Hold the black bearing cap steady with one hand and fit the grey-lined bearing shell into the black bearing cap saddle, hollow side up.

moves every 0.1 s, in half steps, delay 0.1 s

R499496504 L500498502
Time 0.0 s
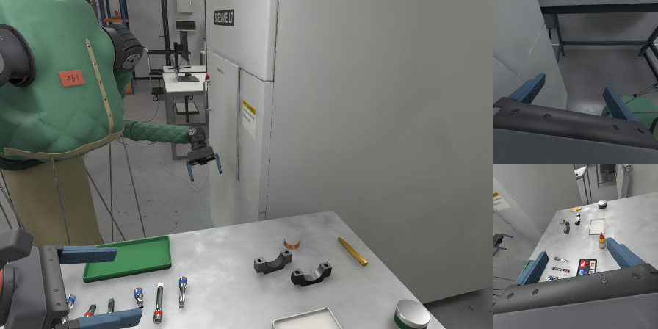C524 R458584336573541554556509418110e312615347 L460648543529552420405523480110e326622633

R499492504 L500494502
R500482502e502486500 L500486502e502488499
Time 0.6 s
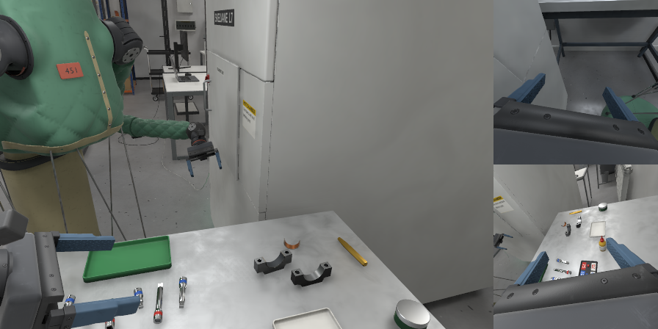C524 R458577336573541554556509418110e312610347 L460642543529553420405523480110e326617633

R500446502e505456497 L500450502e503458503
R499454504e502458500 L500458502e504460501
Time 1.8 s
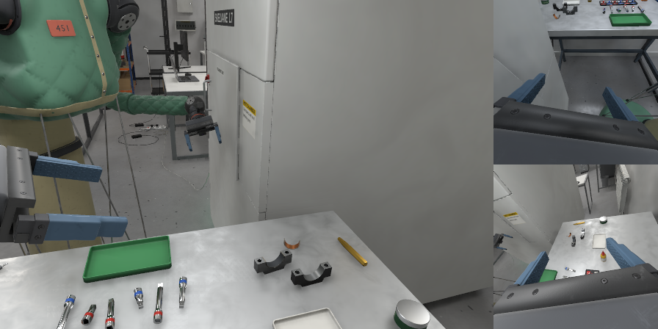C524 R458548336573541554556509418110e312582347 L460613543529553420405523480110e326589633

R499486504 L500488502e501486496
hold
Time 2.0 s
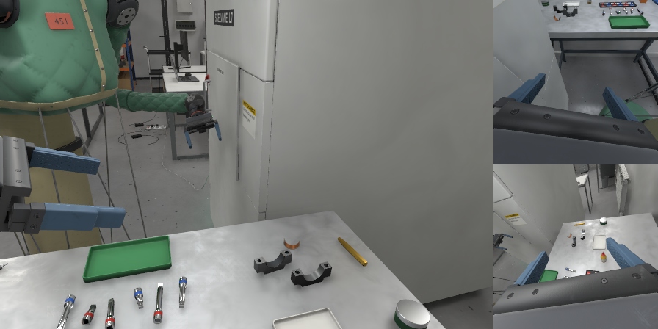C524 R458546336573541554556509418110e312578347 L460611543529553420405523480110e326585633

R500496502 L500498502
hold
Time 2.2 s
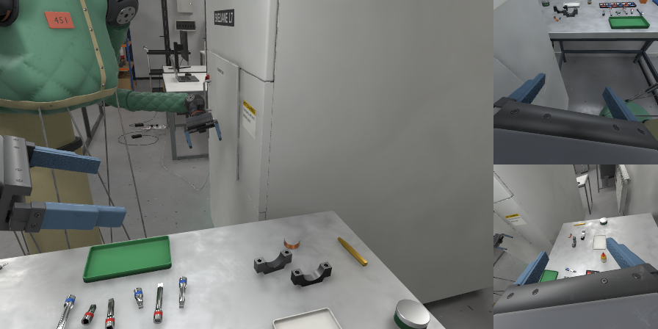C524 R458546336573541554556509418110e312578347 L460611543529553420405523480110e326585632

hold
R509508513498500500497 L491506479502506492497
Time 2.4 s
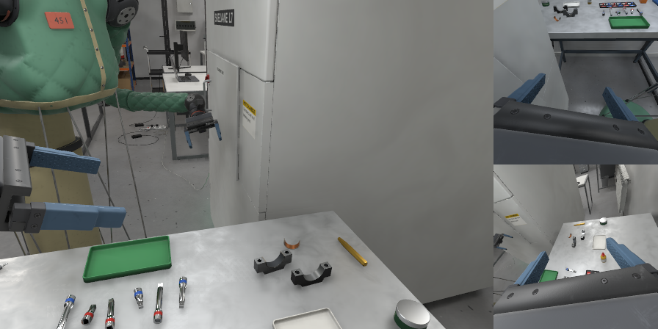C524 R458546336573541554556509418110e312578347 L460611543529553420405523480110e326585633

R522524522498502501491 L483514451504512484492
R532538528497504503500 L478520427505516479500
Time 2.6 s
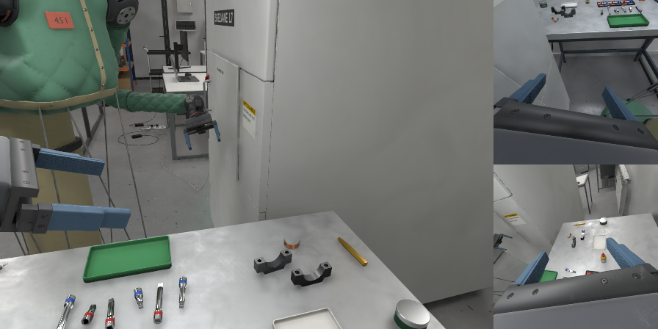C524 R460548337573541554556509418110e313578348 L459612540529552420405527483102e326585632

R541544534497504503492 L474524412506520475495
R548552540495504503500 L474526401509522471500
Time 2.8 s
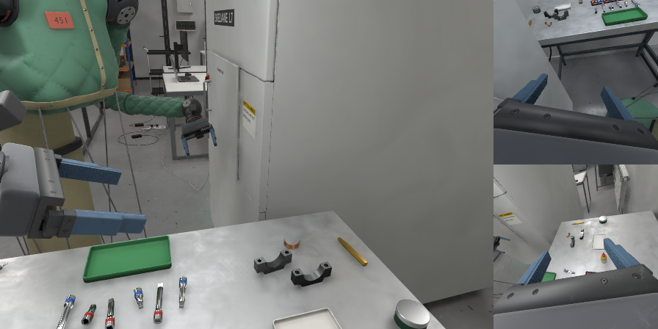C524 R464553340574543552554509417094e314579348 L456615531528552419407535490097e327587630

R550556541495506503493e530526520 L480524401511520472494
R549556543495506503500e531528524 L492516404513516470500
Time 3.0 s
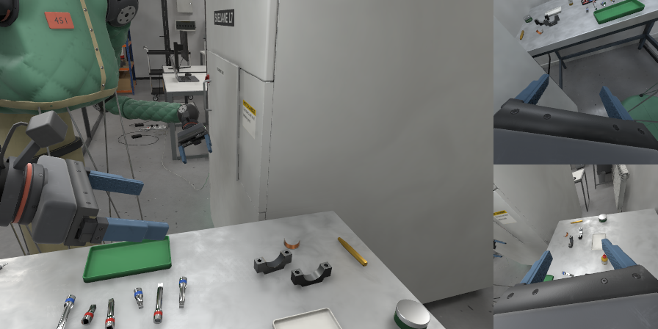C524 R469559344574545551553508416087e317581350 L454618520527552419411545499091e328591626

R548554542497506503494e532526522 L508506407516514469496
R548556542497506503500e532524520 L525492411520510470500
